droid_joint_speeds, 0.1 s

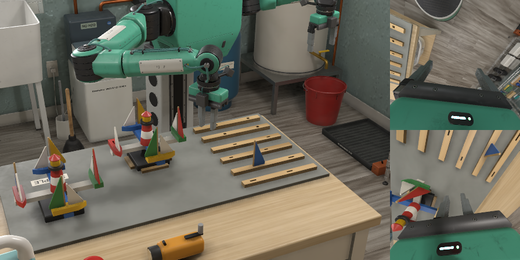R joints 88 61 -80 102 91 -98 112, 575 -364 1013, 0 0 -100, 95 33 0, 28. L joints 105 58 -87 121 -75 100 -116, 471 261 1094, 0 1 -100, 0 100 1, 110. Torso joints 615. Base. Camera 1748 -1349 1833, -68 55 -48, 62 78 1

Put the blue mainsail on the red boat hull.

[-0.03, -0.58, 0.00, -0.41, -0.08, -0.01, 1.00, 0.74, 0.00, 0.00, 0.00, 0.00, 0.00, 0.00, 0.00, 0.00, 0.000, 0.000, 0.000, 0.00]
